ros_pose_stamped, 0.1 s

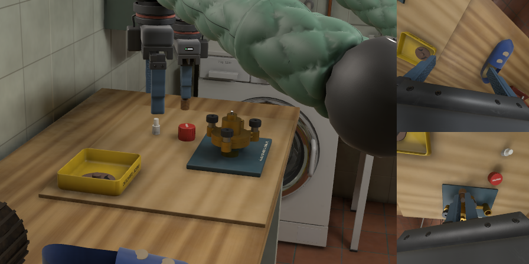R 670 -386 159, -1 0 -100, -2 -100 0, 11. L 765 -57 247, 0 0 -100, 0 100 0, 110. Camera 853 987 553, -15 -93 -33, -99 14 4
right_pose: {position: {x: 0.6703, y: -0.3857, z: 0.1592}, orientation: {x: 1.000, y: -0.012, z: -0.006, w: 0.001}}
right_gripper: {position: 0.0107}
left_pose: {position: {x: 0.7653, y: -0.0567, z: 0.2468}, orientation: {x: 0.000, y: -1.000, z: -0.002, w: 0.001}}
left_gripper: {position: 0.1100}

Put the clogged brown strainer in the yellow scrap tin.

right_pose: {position: {x: 0.7300, y: -0.3560, z: 0.1584}, orientation: {x: 1.000, y: -0.012, z: -0.002, w: 0.000}}
right_gripper: {position: 0.0079}
left_pose: {position: {x: 0.7648, y: -0.0569, z: 0.2471}, orientation: {x: 0.000, y: -1.000, z: -0.002, w: 0.001}}
